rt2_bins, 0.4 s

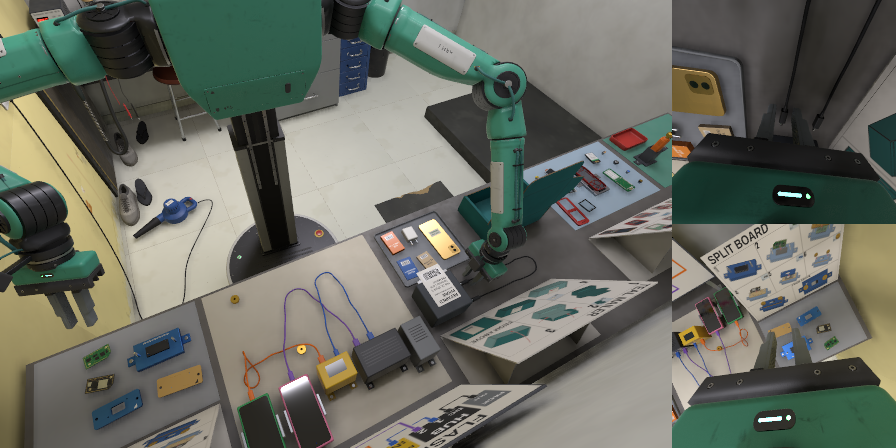R 534 -425 1205, 48 -10 -87, -22 -98 0, 23. L 584 478 844, 1 -16 -99, 100 7 0, 23. Base. Camera 892 -94 1816, -53 22 -82, 35 94 2

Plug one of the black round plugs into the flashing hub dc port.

0 128 128 128 128 128 128 201 128 128 126 128 128 128 201 128 128 128
